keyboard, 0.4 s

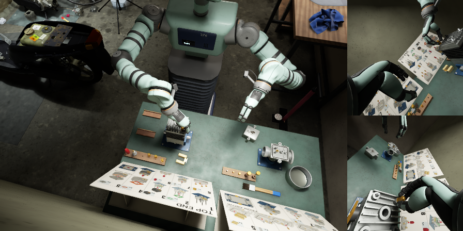R 26 762 342, 0 100 0, 74 0 -67, 9, tips 13 28 104, 21 49 106, 5 50 106. L 263 727 374, -22 90 -37, 46 43 77, 37, tips 12 -14 105, 17 -64 105, 4 -64 106. Base. Camera 969, -1 89 46, 100 1 0

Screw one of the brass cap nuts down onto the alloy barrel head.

R> d1 e47 x9 thumb 1 11 -4 index -1 -5 -1 middle -1 -4 -2 L> d1 x1
